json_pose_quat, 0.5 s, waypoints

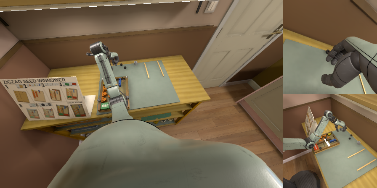R 784 -19 118, 1 0 -100, 83 -55 1, 42, tips 20 26 149, 31 87 150, 8 87 150, -13 48 80. Base. Head -20 57. Camera 96 -24 661, 52 -19 -84, -34 -94 0
{"arm": {"position": [0.784, -0.019, 0.118], "rotation": [0.002, 0.881, 0.474, 0.002], "gripper": 0.042, "thumb": [0.020, 0.026, 0.149], "index": [0.031, 0.087, 0.150], "middle": [0.008, 0.087, 0.150], "ring": [-0.013, 0.048, 0.080]}, "base": [0.000, 0.000, 0.000], "head": [-0.350, 0.990]}

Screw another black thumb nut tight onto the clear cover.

{"arm": {"position": [0.862, -0.074, 0.098], "rotation": [0.000, 0.931, 0.364, 0.000], "thumb": [0.020, 0.025, 0.149], "index": [0.030, 0.086, 0.150]}}
